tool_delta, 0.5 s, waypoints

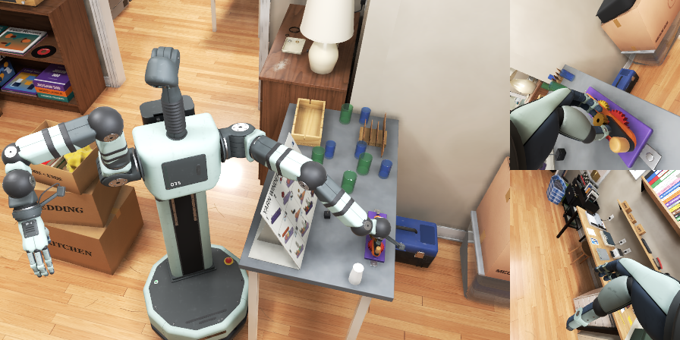R -517 976 656, 0 100 0, 33 0 -94, 81, tips 13 -10 103, 18 89 104, 3 90 105, -11 90 102. L 467 1313 965, -1 100 2, -45 2 -89, 25, tips 13 -21 105, 20 -59 105, 5 -58 106, -8 -34 55. Base. Camera 1382, 1 71 71, 100 -1 0

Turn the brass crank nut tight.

R500499500 L499501498499502503480t500491498i500507499m500505499r500500499 B500500500
